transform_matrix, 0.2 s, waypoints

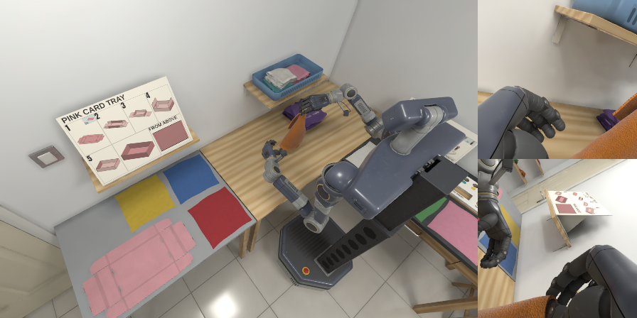R 498 -62 343, 47 38 -79, 4 89 45, 0, tips 15 43 122, 21 57 125, 4 56 124, -12 52 122, -28 55 109. L 477 103 196, 19 -86 -47, -98 -12 -16, 34, tips 15 -22 124, 21 -72 125, 4 -71 125, -13 -72 122, -28 -74 109. Base. Camera -64 766 1225, 47 -35 -81, -57 -82 2
right matrix: -0.879 0.040 0.474 0.498 0.245 0.892 0.379 -0.062 -0.408 0.450 -0.794 0.343; gripper: 0.000; thumb: 0.015 0.043 0.122; index: 0.021 0.057 0.125; middle: 0.004 0.056 0.124; ring: -0.012 0.052 0.122; little: -0.028 0.055 0.109
left matrix: -0.084 -0.979 0.186 0.477 -0.493 -0.122 -0.861 0.103 0.866 -0.164 -0.473 0.196; gripper: 0.034; thumb: 0.015 -0.022 0.124; index: 0.021 -0.072 0.125; middle: 0.004 -0.071 0.125; ring: -0.013 -0.072 0.122; little: -0.028 -0.074 0.109
base: 0.000 0.000 0.000

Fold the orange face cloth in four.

right matrix: -0.896 -0.031 0.444 0.498 0.171 0.897 0.408 -0.061 -0.411 0.441 -0.798 0.344; thumb: 0.016 0.053 0.118; index: 0.020 0.049 0.122; middle: 0.004 0.055 0.123
left matrix: -0.041 -0.982 0.183 0.481 -0.443 -0.147 -0.885 0.092 0.896 -0.117 -0.429 0.202; thumb: 0.015 -0.023 0.124
